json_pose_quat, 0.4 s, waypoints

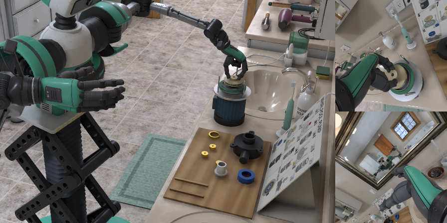R 425 -333 585, 31 95 -4, 95 -31 6, 96, tips 15 -12 123, 21 106 124, 4 106 125, -13 107 122, -28 104 102. L 402 571 206, -2 0 -100, -85 -53 2, 26, tips 15 -26 123, 24 -67 125, 6 -68 125, -10 -40 62, -21 -39 56. Base. Camera 1015 -1106 1077, -41 75 -51, 87 50 4
{"right": {"position": [0.425, -0.333, 0.585], "rotation": [0.389, -0.570, -0.443, -0.573], "gripper": 0.096, "thumb": [0.015, -0.012, 0.123], "index": [0.021, 0.106, 0.124], "middle": [0.004, 0.106, 0.125], "ring": [-0.013, 0.107, 0.122], "little": [-0.028, 0.104, 0.102]}, "left": {"position": [0.402, 0.571, 0.206], "rotation": [0.005, 0.876, -0.483, -0.009], "gripper": 0.026, "thumb": [0.015, -0.026, 0.123], "index": [0.024, -0.067, 0.125], "middle": [0.006, -0.068, 0.125], "ring": [-0.010, -0.040, 0.062], "little": [-0.021, -0.039, 0.056]}, "base": [0.000, 0.000, 0.000]}

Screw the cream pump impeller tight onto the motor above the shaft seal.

{"right": {"position": [0.426, -0.334, 0.584]}, "left": {"position": [0.401, 0.570, 0.206], "rotation": [0.007, 0.652, -0.758, -0.004], "gripper": 0.012, "thumb": [0.016, -0.040, 0.120], "index": [0.023, -0.059, 0.123], "middle": [0.006, -0.059, 0.122], "ring": [-0.010, -0.041, 0.057], "little": [-0.021, -0.041, 0.054]}}
